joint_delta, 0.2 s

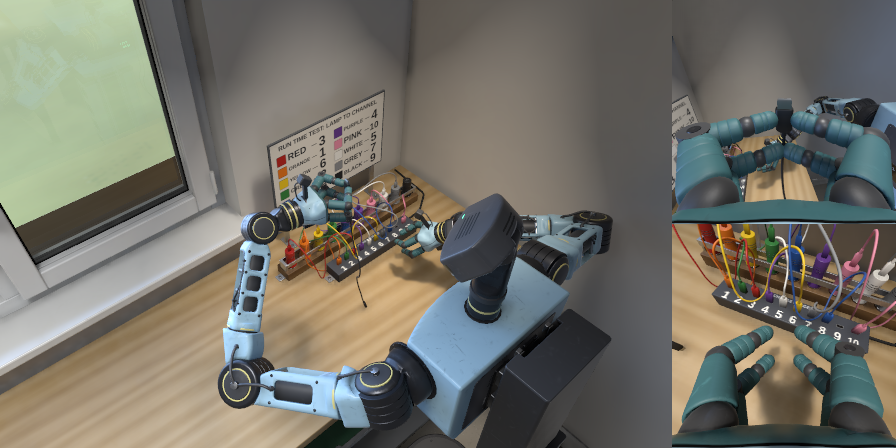R joints -11 75 -9 133 36 -42 124, 480 -253 109, 73 25 -64, 38 -92 7, 21, tips 19 -19 131, 19 19 131, -19 19 131, -19 -19 131. L joints 68 38 -37 103 137 -59 50, 420 7 494, -16 -99 0, -99 16 0, 10, tips 19 13 108, 19 -13 108, -19 -6 109, -19 6 109. Torso joints 677. Base. Camera -267 610 1294, 55 -45 -70, -64 -77 -2

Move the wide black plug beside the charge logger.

R600587431468887529114499i500499500m500499500 L461541540484539440461490t500498499i500502499m500504498r500496498 B500500500
